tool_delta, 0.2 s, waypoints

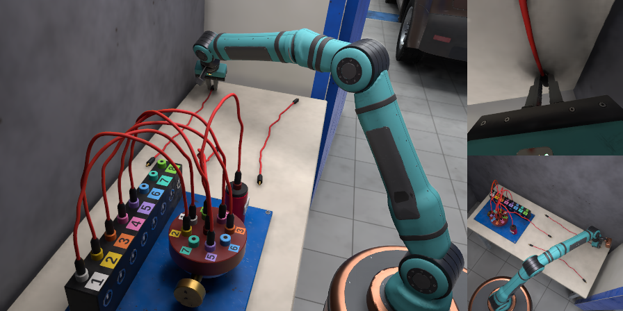R -31 686 1475, 8 87 48, -99 0 17, 14. Base. Camera 704, 4 56 83, 100 -7 0

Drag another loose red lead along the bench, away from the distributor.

R500500501500500500515 B500500500
